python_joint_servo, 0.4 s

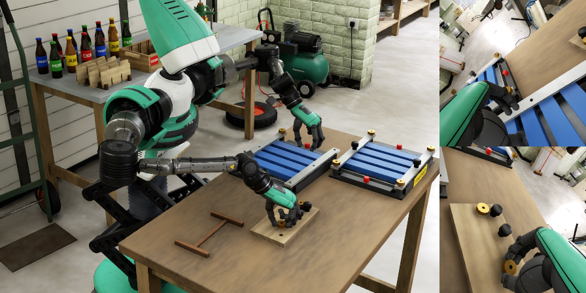R joints 116 67 -107 112 80 -47 19, 561 -212 31, 0 0 -100, 87 50 0, 20, tips 15 29 125, 24 64 126, 6 65 125, -10 40 66, -21 40 59. L joints 108 65 -88 130 61 -71 59, 508 158 94, 5 -1 -100, -98 17 -5, 34, tips 15 -22 124, 24 -71 125, 6 -71 125, -10 -40 66, -22 -39 60. Torso joints 146. Base. Camera 994 -1469 940, -40 80 -45, 90 44 0
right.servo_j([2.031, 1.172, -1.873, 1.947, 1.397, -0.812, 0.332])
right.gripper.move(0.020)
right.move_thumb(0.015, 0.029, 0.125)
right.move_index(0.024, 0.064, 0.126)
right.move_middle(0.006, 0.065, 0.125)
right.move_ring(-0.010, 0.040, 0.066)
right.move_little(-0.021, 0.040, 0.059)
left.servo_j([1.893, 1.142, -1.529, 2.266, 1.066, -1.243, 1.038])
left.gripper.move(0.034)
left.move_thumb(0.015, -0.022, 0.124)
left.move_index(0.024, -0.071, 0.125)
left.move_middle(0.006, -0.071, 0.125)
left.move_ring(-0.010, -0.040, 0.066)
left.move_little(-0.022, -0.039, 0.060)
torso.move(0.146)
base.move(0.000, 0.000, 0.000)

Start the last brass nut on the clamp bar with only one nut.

right.servo_j([2.038, 1.174, -1.864, 1.950, 1.407, -0.824, 0.328])
right.gripper.move(0.002)
right.move_thumb(0.016, 0.048, 0.119)
right.move_index(0.022, 0.054, 0.122)
right.move_middle(0.006, 0.056, 0.122)
right.move_ring(-0.010, 0.040, 0.060)
right.move_little(-0.020, 0.040, 0.055)
left.servo_j([1.875, 0.726, -1.530, 2.085, 0.960, -1.558, 1.488])
left.move_little(-0.021, -0.039, 0.060)
